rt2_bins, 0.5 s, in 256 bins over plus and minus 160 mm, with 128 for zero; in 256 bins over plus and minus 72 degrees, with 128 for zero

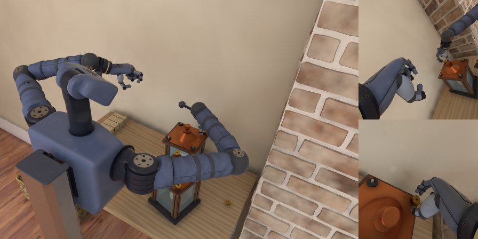R 620 -198 1076, 6 0 -100, 100 -7 6, 41, tips 14 19 124, 23 75 125, 7 75 125, -10 42 64, -22 40 58. L 480 116 1282, 33 -34 -88, -62 63 -47, 18, tips 17 -24 106, 17 -70 108, 6 -44 74, -10 -40 66, -21 -39 60. Base. Camera -450 -606 1994, 71 36 -61, 51 -86 7

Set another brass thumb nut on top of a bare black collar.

0 121 117 153 128 129 130 147 128 128 128 128 128 128 127 128 128 128 128 129 128 128 129 128 128 128 128 128 128 207 128 128 128 128 128 128 128 128 128 128 128 128 128 128 128 128 128 128
